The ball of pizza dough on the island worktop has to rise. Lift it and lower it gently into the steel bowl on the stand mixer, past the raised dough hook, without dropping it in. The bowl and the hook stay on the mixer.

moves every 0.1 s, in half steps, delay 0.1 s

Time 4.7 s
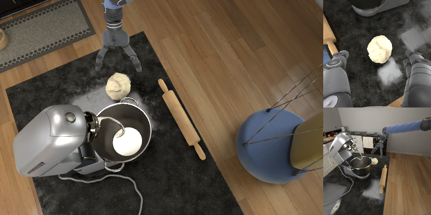C570 R439763392496587450400500508152t500410677i515588678m485588678e553662451

R498530485t500502500i500501500m500501500
R493542481t500503501i500498501m500498501
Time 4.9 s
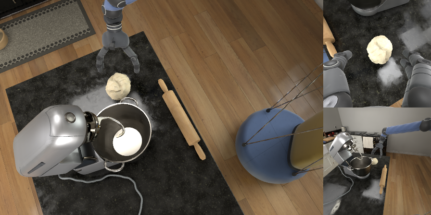C570 R438765391496587450400500508137t500419677i515579679m485579679e553663449

R491554474t500501500i500497500m500497500e490550423
R490558475i500497499m500497499e494556415
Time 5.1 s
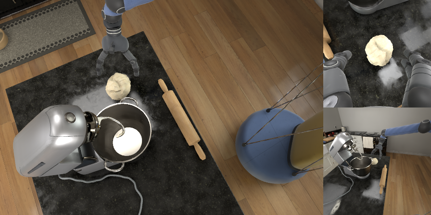C570 R437771389496586450400500508141t500418678i515582679m485582679e552667444

R493556475t500502499i500498499m500498499e497560415
R497550476t500502500
